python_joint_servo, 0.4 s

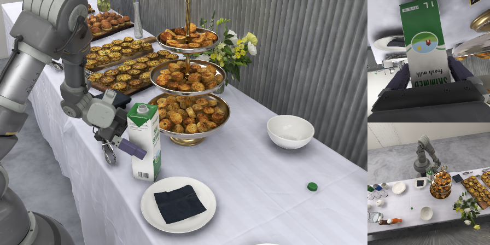R joints 35 37 33 133 -94 80 163, 373 -238 118, -1 -89 -45, 100 -1 0, 94. Torso joints 22. Camera -357 -519 703, 81 20 -55, 23 -97 0
arm.servo_j([0.611, 0.648, 0.568, 2.320, -1.644, 1.404, 2.843])
arm.gripper.move(0.094)
torso.move(0.022)

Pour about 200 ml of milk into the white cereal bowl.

arm.servo_j([0.610, 0.649, 0.568, 2.319, -1.643, 1.405, 2.843])
arm.gripper.move(0.086)
